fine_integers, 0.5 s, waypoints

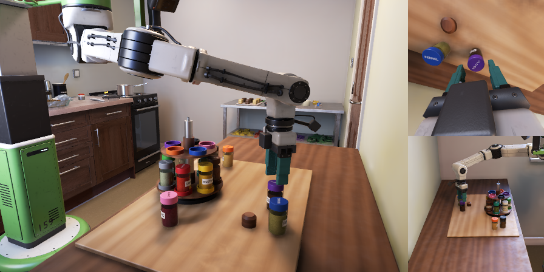R 919 5 114, 0 0 -100, -56 83 0, 56. Base. Camera 1017 -684 386, -39 89 -24, 92 40 -1
91911,493,11383,9224,-30028,-71,5582,0,0,0

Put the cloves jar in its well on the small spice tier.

91905,507,5399,9233,-30026,-68,5582,2,-2,-3
